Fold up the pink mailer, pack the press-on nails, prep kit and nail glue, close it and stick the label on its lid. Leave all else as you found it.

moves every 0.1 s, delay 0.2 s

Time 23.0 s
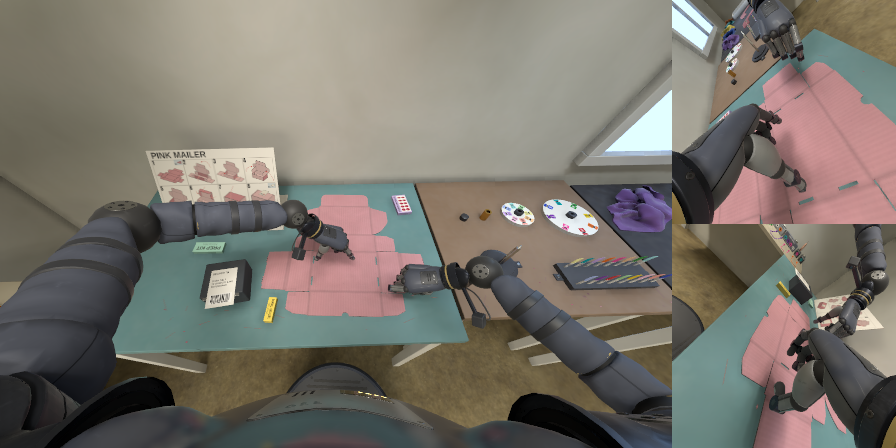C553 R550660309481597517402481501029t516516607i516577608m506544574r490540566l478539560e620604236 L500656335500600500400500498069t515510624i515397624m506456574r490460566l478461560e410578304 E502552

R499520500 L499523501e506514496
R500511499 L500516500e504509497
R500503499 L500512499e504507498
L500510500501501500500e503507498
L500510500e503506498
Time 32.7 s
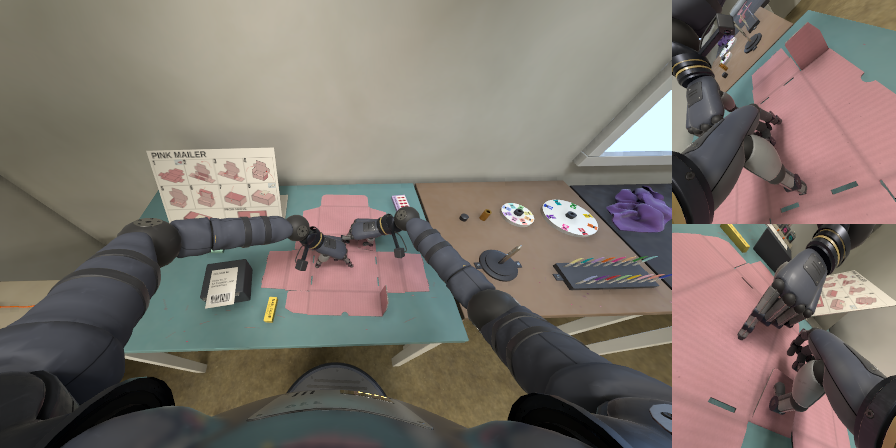C553 R518670357482597518402481503030t516516607i516577608m506544574r490540566l478539560e579614280 L500671337501600501400501498071t515513623i515398625m506456573r490460565l478461559e415587303 E502552

R506486501
R513473501e520493500
R522472501t500501500
R529477501
R532485501
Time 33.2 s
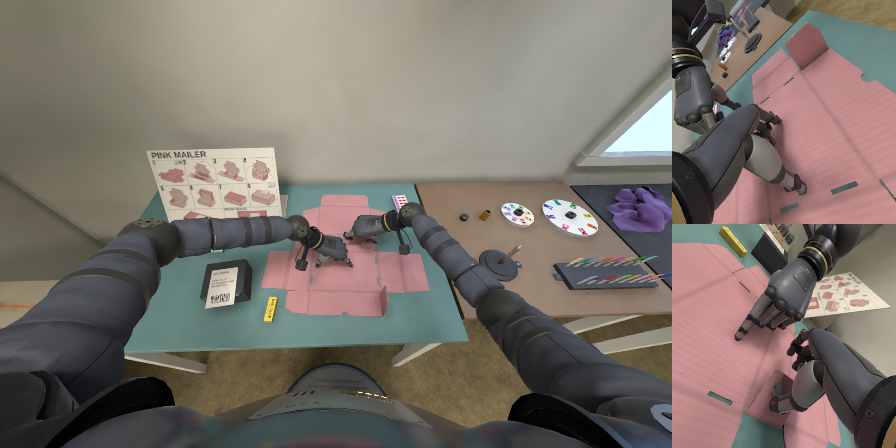C553 R522663357482597518402481502030t516515607i516577608m506544574r490540566l478539560e583613280 L500671337501600501400501498071t515513623i515398625m506456573r490460565l478461559e415587303 E502552

R532492499
R526488492
R520483485499499500500
R525495480497499500500
R533513479495499500500
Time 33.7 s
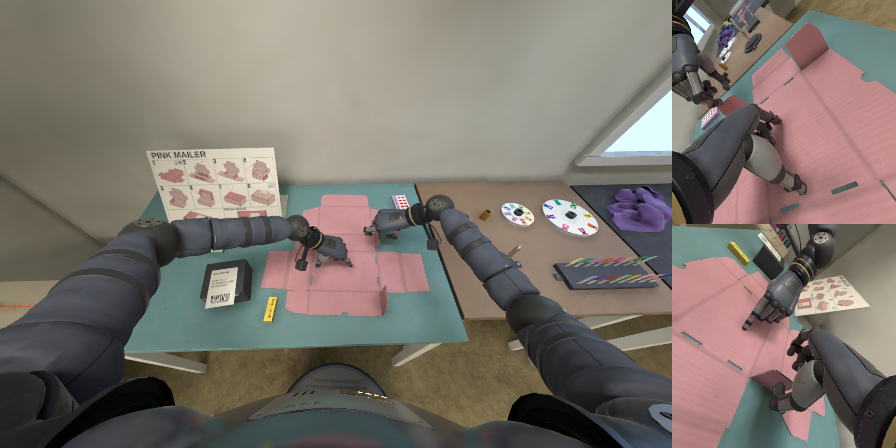C553 R537654354482597518402481502029t516516607i516577608m506544574r490540566l478539560e595610276 L500671337501600501400501498071t515513622i515398625m506456573r490460565l478461559e415587303 E502552

R537522479494499500500
R538523479494499500500
R538523479494499500500
R538522479494499500500
R538522479494499500500
